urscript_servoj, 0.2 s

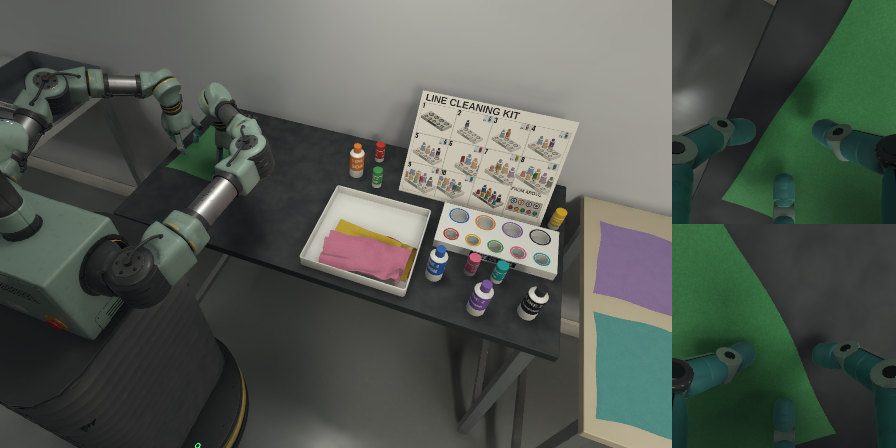R joints 96 14 -96 70 -124 106 -4, 613 -83 35, 11 -7 -99, -89 -45 -6, 50, tips 0 -33 147, 28 17 147, -29 17 147. L joints 106 16 -118 69 -100 87 -10, 628 126 35, 12 7 -99, 83 -56 6, 50, tips 0 33 146, 28 -17 147, -28 -16 147. Torso joints 241. Base. Camera -251 -732 946, 61 22 -76, 35 -94 0
servoj([1.6749, 0.2486, -1.6774, 1.2227, -2.1689, 1.8512, -0.0741]) # right
rq_move(165) # right
set_thumb([0.000, -0.033, 0.147]) # right
set_index([0.028, 0.017, 0.147]) # right
set_middle([-0.029, 0.017, 0.147]) # right
servoj([1.8548, 0.2718, -2.0520, 1.2116, -1.7445, 1.5172, -0.1755]) # left
rq_move(166) # left
set_thumb([0.000, 0.033, 0.146]) # left
set_index([0.028, -0.017, 0.147]) # left
set_middle([-0.028, -0.016, 0.147]) # left
set_torso([0.241])
set_base([0.000, 0.000, 0.0000])

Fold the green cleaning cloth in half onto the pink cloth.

servoj([1.6728, 0.2075, -1.6971, 1.0742, -2.1323, 1.8749, -0.1722]) # right
set_thumb([0.000, -0.034, 0.147]) # right
set_index([0.028, 0.016, 0.147]) # right
servoj([1.8222, 0.2151, -2.0631, 1.0337, -1.7002, 1.5721, -0.3421]) # left
set_base([0.000, 0.000, -0.0001])
